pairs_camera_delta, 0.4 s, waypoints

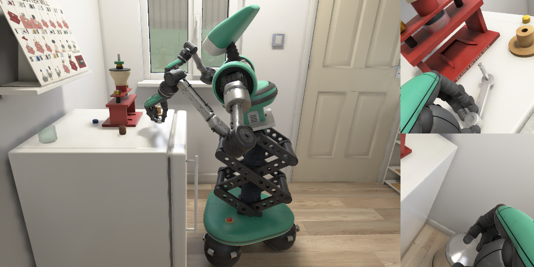R -161 -286 1512, -2 98 20, -100 -1 -4, 17, tips 15 24 124, 15 70 125, 7 43 74, -10 41 66, -21 39 60. L -172 -62 1119, 6 85 52, 93 15 -35, 12, tips 15 -30 124, 24 -58 126, 5 -57 125, -10 -41 58, -22 -41 53. Base. Camera 1219, 2 -94 -35

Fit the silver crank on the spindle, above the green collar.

R: position x=+0 y=+0 z=+0 grip=-1 thumb thumb_x=+0 thumb_y=+0 thumb_z=+0 index index_x=-1 index_y=+0 index_z=+0 middle middle_x=+0 middle_y=+0 middle_z=+0 ring ring_x=+0 ring_y=+0 ring_z=+0 little little_x=+0 little_y=+0 little_z=+0 | L: position x=-13 y=-46 z=-7 grip=-12 thumb thumb_x=+2 thumb_y=-19 thumb_z=-6 index index_x=-3 index_y=+12 index_z=-4 middle middle_x=+0 middle_y=+10 middle_z=-5 ring ring_x=+0 ring_y=-1 ring_z=-1 little little_x=+0 little_y=-1 little_z=-2 | base forward=+0 left=+0 turn_left=+0.0
